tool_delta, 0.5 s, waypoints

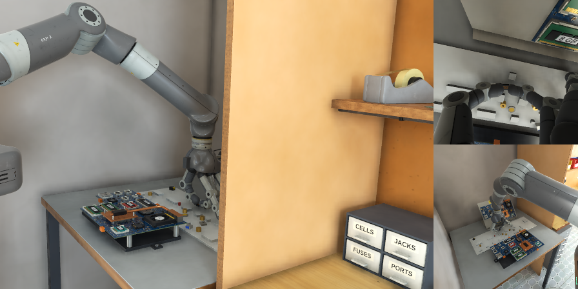R -37 417 1263, -2 100 1, 70 2 -71, 7, tips 0 -16 158, 30 119 162, 0 14 160, -30 119 162. Base. Camera 437, 1 18 98, 100 -4 0

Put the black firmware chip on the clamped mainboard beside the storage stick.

R454472455499500400497t500500500i500499501m500498499r500499500 B500500500
